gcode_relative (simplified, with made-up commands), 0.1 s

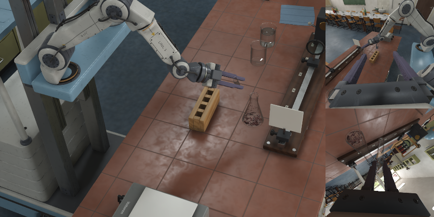R 882 23 168, 73 49 -48, -9 76 64, 18. L 528 297 453, 41 -84 -36, -89 -46 7, 80. Camera 1315 -1310 1411, -36 63 -69, 90 42 -8

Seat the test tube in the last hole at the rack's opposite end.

T1 G91 G1 X-7.7 Y-7.1 Z1.6 A-3.7 B-1.3 C1.3 S11.9
